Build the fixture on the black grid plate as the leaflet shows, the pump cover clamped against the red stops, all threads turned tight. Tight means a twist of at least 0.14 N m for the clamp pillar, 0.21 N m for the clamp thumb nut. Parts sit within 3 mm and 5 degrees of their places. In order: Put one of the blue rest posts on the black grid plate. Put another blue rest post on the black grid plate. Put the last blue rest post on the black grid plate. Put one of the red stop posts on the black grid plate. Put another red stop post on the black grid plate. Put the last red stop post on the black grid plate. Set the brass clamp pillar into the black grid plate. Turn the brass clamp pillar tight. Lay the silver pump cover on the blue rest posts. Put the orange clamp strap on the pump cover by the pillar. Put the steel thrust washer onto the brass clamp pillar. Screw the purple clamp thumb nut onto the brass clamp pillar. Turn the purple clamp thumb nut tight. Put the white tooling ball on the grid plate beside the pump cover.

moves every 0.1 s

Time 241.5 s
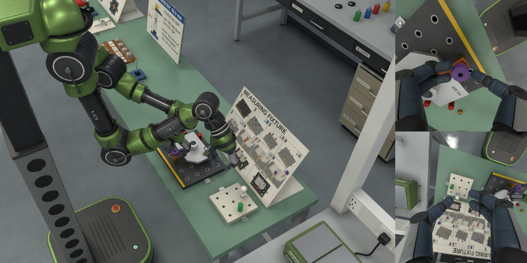C547 R522764463500600500422500562028t500477646i512522646m488522647e434752472 L477822525501600501400501504032t500525629i512476631m488476630e418732548

L498499500499426501500
L499498500499426500500
L499498499499425500500
L499499500498425500500
L498499500498425499500
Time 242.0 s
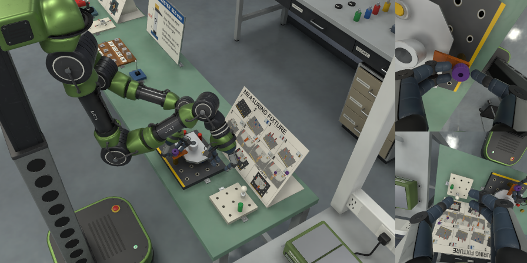C547 R521764463500600500422500562028t500477646i512522646m488522647e434752472 L478822525500600502442501419032t500525629i512476631m488476630e407741557

L498499500499425499500
L499498500499426499500
L499498500499426499500
L500499500499426498500
L500499499499428498500
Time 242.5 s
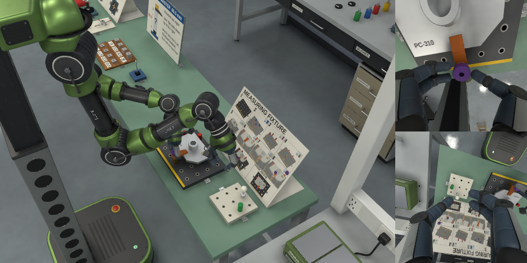C547 R521764463500600500422500562028t500477646i512522646m488522647e434752472 L477822525498600502535502407032t500525629i512476631m488476630e389749560

L500498499499440497500
L500498499499455497500
L500498499500473497500
L500499499500486498500
L500499500
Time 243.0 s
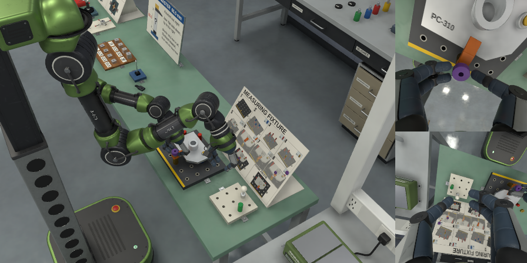C547 R521764463500600500422500562028t500477646i512522646m488522647e434752472 L478822525499600500581501441032t500525629i512476631m488476630e382751560

hold
hold
hold
L499499500500502500500t500496500i500504500m500504500
L499499500500504500500t500495500i500505500m500505500
L499500500500510500500t500495500i500505500
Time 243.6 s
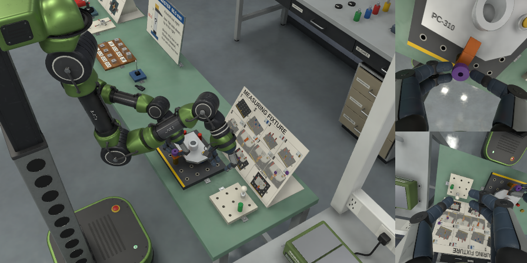C547 R521764463500600500422500562028t500477646i512522646m488522647e434752472 L478822525500600500581500442026t500522629i512479631m488479630e382751560

L498500500500517500500t500495500i500505500m500505500
L498500501500534500500t500501500i500500499m500505500
L498500501500550500500t500499499i500501499m500500501
L498500500500563500500t500496498i500503499m500501499
L499499499499570500500t500491496i500505498m500502498
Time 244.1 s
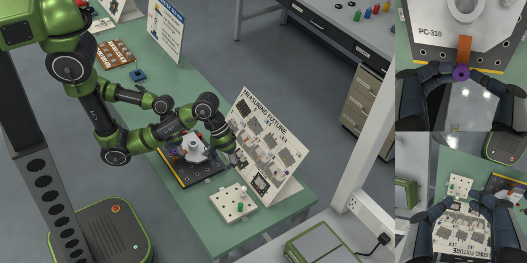C547 R521764463500600500422500562028t500477646i512522646m488522647e434752472 L477822525500600502548502412022t500521629i512481630m488483631e387750560

L499499499498573500500t500490495i500506497m500504497
L498499500498574501500m500505498
L498498500498573501500
L498498500499573501500t500492496
L498498500499573501500
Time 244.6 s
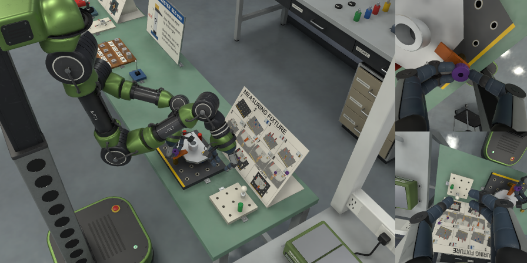C547 R521764463500600500422500562028t500477646i512522646m488522647e434752472 L477822525501600501455501411021t500520629i512481630m488482630e403743558

L498498500499573501500
L498498500499573501500
L498498500500573501500
L498498500500573501500
L498498501501573501500
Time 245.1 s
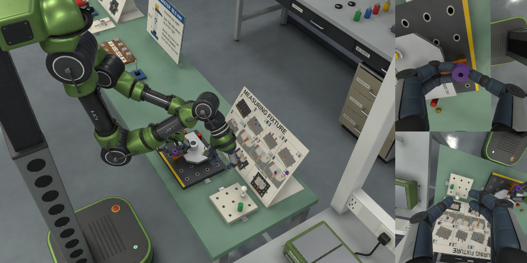C547 R522764463500600500422500562028t500477646i512522646m488522647e434752472 L477822525501600500401501487021t500519629i512481630m488482630e417734550

L498498501501573501500
L498498501501573501500
L498498501501574501500
L498498501501574500500
L498498501501574500500
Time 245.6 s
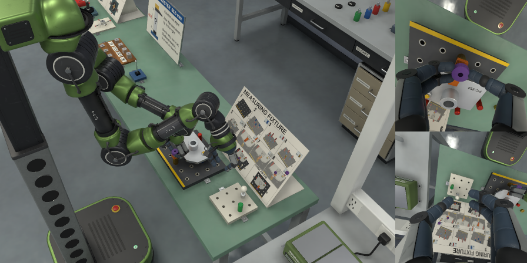C547 R522764463500600500422500562028t500477646i512522646m488522647e434752472 L478822525500600498433501574021t500519629i512481630m488482630e415733544

L498498501501573499500
L498498501501573499500
L499498500501574499500
L499498500501574499500
L499498500501574498500
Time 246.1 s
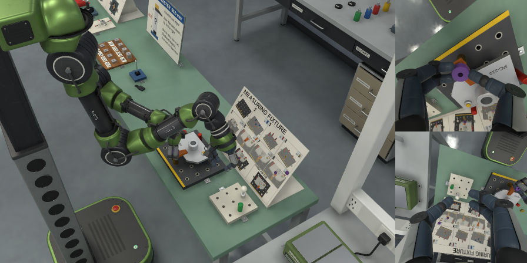C547 R522764463500600500422500562028t500477646i512522646m488522647e434752472 L478822525498600498523502597021t500519629i512481630m488482630e400743547

L498498500501574498500
L498498500501574497500
L498498500500574497500
L499498500500572497500
L499498501499560497500
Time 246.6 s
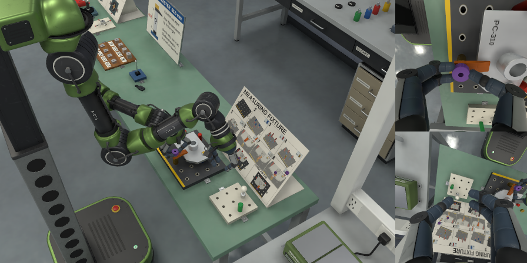C547 R522764463500600500422500562028t500477646i512522646m488522647e434752472 L478822525497600500593503536021t500520629i512482630m488483630e386750555

L500498501499545497500
L500498501499527497500
L500498501499514497500
hold
Lt500492497m500506497
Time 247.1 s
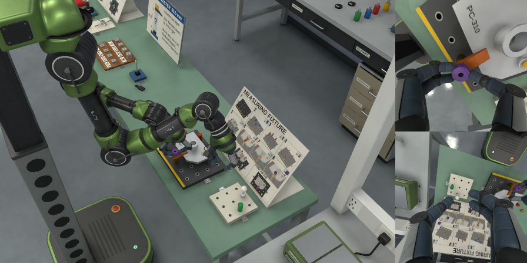C547 R521764463500600500422500562028t500477646i512522646m488522647e434752472 L478822525499600501600501497021t500520629i512482630m488482630e382751558

hold
hold
L499499501500500500500
hold
hold
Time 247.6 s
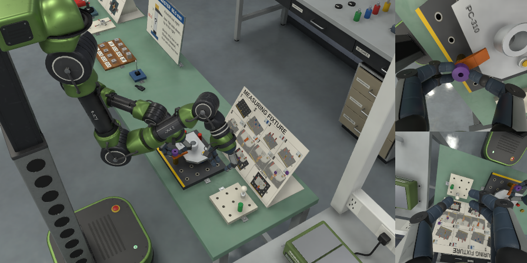C547 R521764463500600500422500562028t500477646i512522646m488522647e434752472 L478822525498600501600502496021t500520629i512482630m488482630e382751558

hold
L499499501499496499500t500493497i500505498m500505497
L499498501499490498500t500497499i500502499m500502499
L499498501499473498500t500501500i500499500m500499500
L499498501499455499500t500502500i500498500m500498500
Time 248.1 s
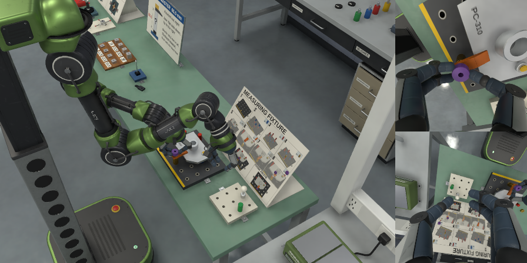C547 R522764463500600500422500562028t500477646i512522646m488522647e434752472 L478822525499600501599501510023t500521630i512481630m488482630e382751558

L499499501500439499500t500503500i500496500m500497500
L499499501500431499500t500503500i500496500m500496500
L500498500501427498500
L500497500501426498500m500497500
L500497500502426499500i500499500
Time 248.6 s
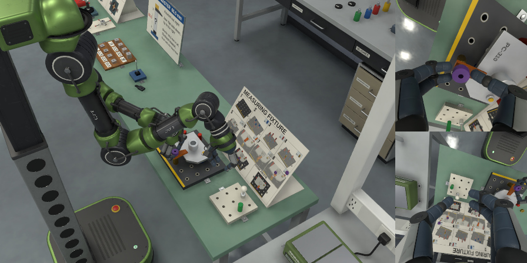C547 R521764463500600500422500562028t500477646i512522646m488522647e434752472 L477822525499600499553501585031t500525630i512477630m488477631e392747551

L500498501501426500500
L499498501501426500500
L499498501501426500500
L498498501501426501500
L498498500501426501500
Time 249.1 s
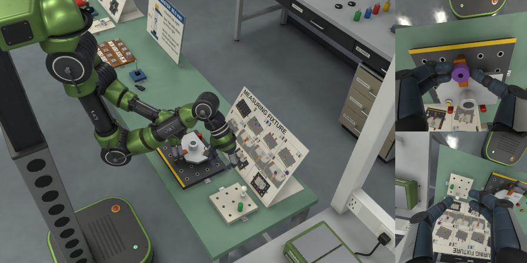C547 R522764463500600500422500562028t500477646i512522646m488522647e434752472 L477823525501600499458501591031t500525630i512476630m488476631e409738544

L498498501500425501500
L498497500500425501500
L498497501500425501500
L498498500499426501500
L498499500499426501500
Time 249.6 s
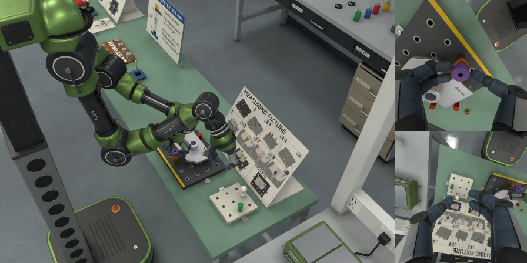C547 R522764463500600500422500562028t500477646i512522646m488522647e434752472 L477822525501600501401501515031t500525630i512476630m488476631e419731546

L498499500499426501500
L498499500499426501500
L499498500499425500500
L499499500499425500500
L499498500498425500500
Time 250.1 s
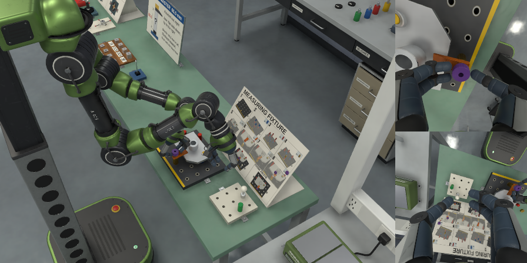C547 R521764463500600500422500562028t500477646i512522646m488522647e434752472 L478822525500600502426501433031t500525630i512476630m488476631e410739555

L498499499498426499500
L498499500499426499500
L499499500499426499500
L499498500499425499500
L499498500499425498500
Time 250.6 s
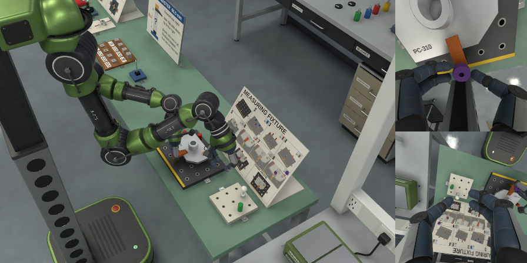C547 R521764463500600500422500562028t500477646i512522646m488522647e434752472 L477822525498600502524502403031t500525630i512476630m488476631e393748560

L500498499499427498500
L500498499499439497500
L501498499499454497500
L501498499500471497500
hold
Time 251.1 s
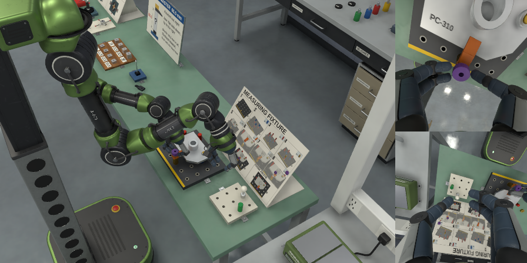C547 R521764463500600500422500562028t500477646i512522646m488522647e434752472 L478822525499600500579501439032t500525630i512476630m488476631e383751560

hold
hold
hold
L498500501500500500500
Lt500496500i500503500m500503500
L498500501500502500500t500495500i500505500m500505500
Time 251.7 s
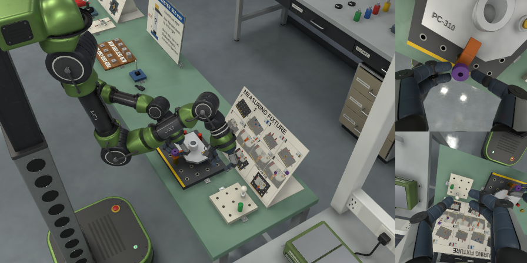C547 R521764463500600500422500562028t500477646i512522646m488522647e434752472 L478822525500600501582500443030t500524630i512477630m488477631e382751560

L499499500500504500500t500495500m500505500
L499499500500509500500t500499500i500505500m500505500
L499500500499516500500i500505500m500505500
L498500500500532500500t500499499i500501500m500501500
L498500500500549500500t500495498i500502499m500501499
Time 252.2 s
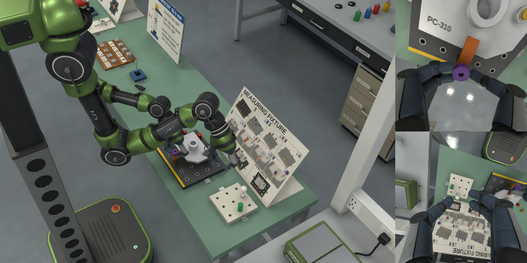C547 R521764463500600500422500562028t500477646i512522646m488522647e434752472 L477822525500600501573501431022t500522630i512482631m488483631e383751560

L499500500500562500500t500491496i500503498m500503498
L499499500499569500500t500489494i500505497m500504497
L499499500498572500500t500490495
L498499500498574500500t500491496m500505498
L498498500498574500500t500492496
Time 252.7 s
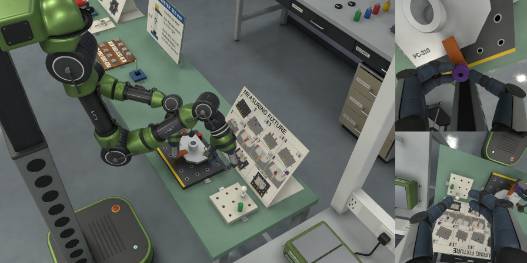C547 R522764463500600500422500562028t500477646i512522646m488522647e434752472 L478822525500600502504502400021t500520629i512481630m488482630e396747559

L498498500499574501500
L498498500499573501500
L498498500500573501500
L498498501500573501500
L498498501500573502500
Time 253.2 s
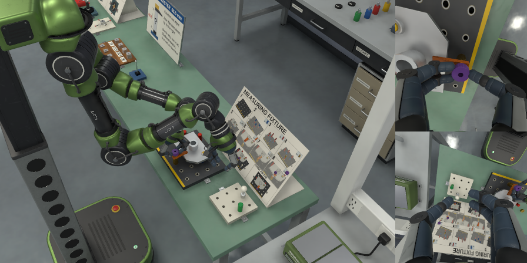C547 R522764463500600500422500562028t500477646i512522646m488522647e434752472 L477823525502600500414502449021t500520629i512481630m488482630e412738554

L498498501501573502500
L498498501501573502500
L498498501501574501500
L498498501501574501500
L498498501501574500500
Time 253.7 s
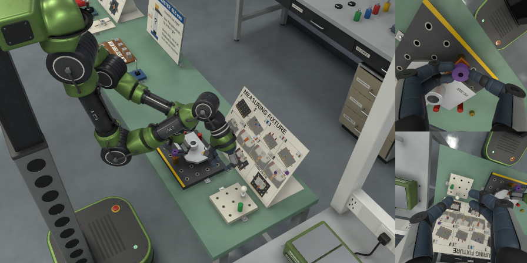C547 R522764463500600500422500562028t500477646i512522646m488522647e434752472 L477822525501600498409501541021t500520629i512481630m488482630e419731546

L498498501502574500500
L498498501502574500500
L498498501502574499500
L499498501502574499500
L498498501502574499500
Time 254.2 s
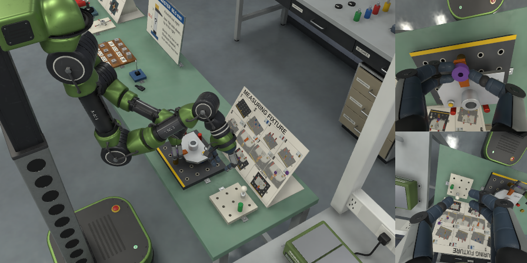C547 R522764463500600500422500562028t500477646i512522646m488522647e434752472 L478823525499600498483502598021t500519629i512481630m488482630e407739545

L499498501502574499500
L498498501501572498500t500492497i500507497
L498498501501561498500
L498499501500485500500
hold
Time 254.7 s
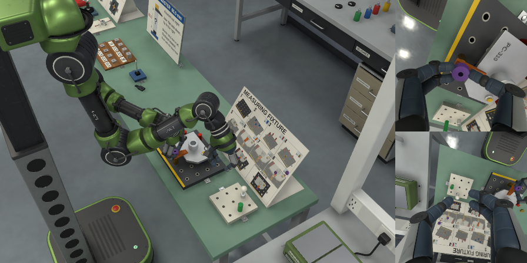C547 R521764463500600500422500562028t500477646i512522646m488522647e434752472 L478822525498600498556502583021t500520630i512482630m488482630e394746550

hold
hold
L500499500
hold
hold
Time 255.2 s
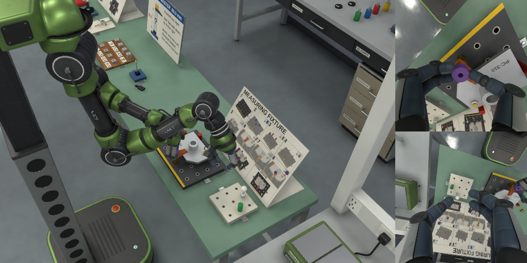C547 R522764463500600500422500562028t500477646i512522646m488522647e434752472 L477822525498600498527502596021t500520629i512482630m488481631e399743547

Lt500490495i500506497m500508496
L500499500501500499500t500484490i500511494m500513493
L500499500502502498500t500481487i500514492m500516491
L500499500503506497500
L500499500502508497500
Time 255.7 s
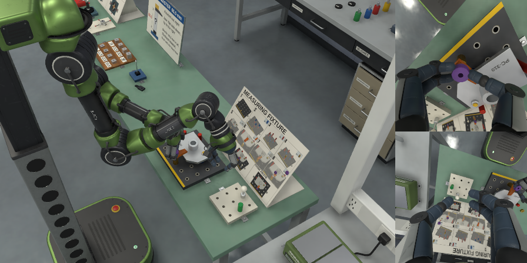C547 R521764463500600500422500562028t500477646i512522646m488522647e434752472 L477823525499600499529501596020t500519629i512482630m488482630e399744547

L500499501502510497500
L500499501501510498500t500482488
L500499501501511499500
L500499501501511499500
L500499501501511499500
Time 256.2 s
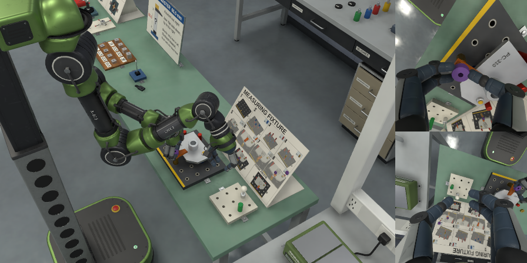C547 R521764463500600500422500562028t500477646i512522646m488522647e434752472 L478823525500600500542500591020t500519629i512481630m488482630e396745548

L500499501501509499500
L500499501501507499500
L500499501501506499500
L500499501501505500500
L500499501501505500500
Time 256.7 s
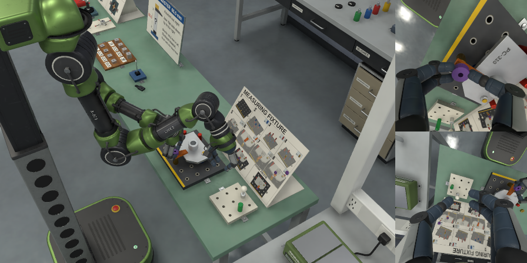C547 R521764463500600500422500562028t500477646i512522646m488522647e434752472 L478823525501600499550500587020t500519629i512481630m488482630e394746549

L500499501501505500500
L500499501501505499500
L500499501501505499500
L500499501501505499500
L499499501501505499500
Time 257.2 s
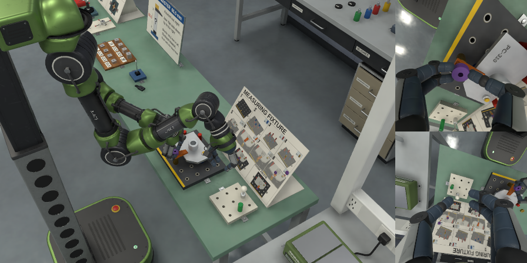C547 R521764463500600500422500562028t500477646i512522646m488522647e434752472 L478823525501600499554500584020t500519629i512481630m488482630e393746550

L499499501501505499500
hold
L499499501502505500500
L499499501502505500500
L499499501501505500500
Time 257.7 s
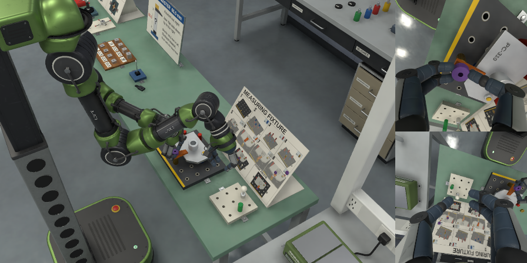C547 R522764463500600500422500562028t500477646i512522646m488522647e434752472 L478823525501600500558500582020t500519629i512481630m488482630e393747550

L499499500500499500500
hold
hold
hold
hold
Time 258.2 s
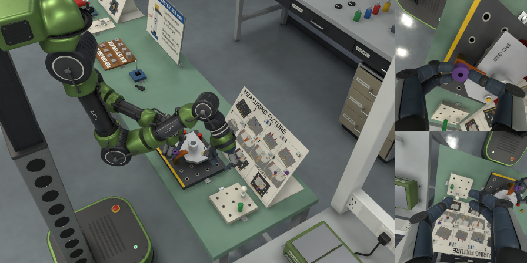C547 R521764463500600500422500562028t500477646i512522646m488522647e434752472 L478823525500600499557501582020t500519629i512481630m488482630e393747550

L499499501501503499500
L499499501502506499500
L498499501502507499500
L498499501502508500500
L498499501501508500500
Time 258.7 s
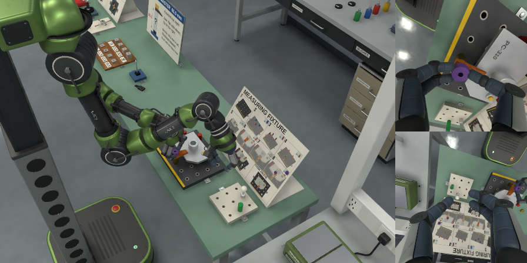C547 R522764463500600500422500562028t500477646i512522646m488522647e434752472 L478823525501600500561500579020t500519629i512481630m488482630e392747550

L499499501500499500500t500482490m500516491
hold
hold
L499499500
hold
Lt500486492i500513494m500513493
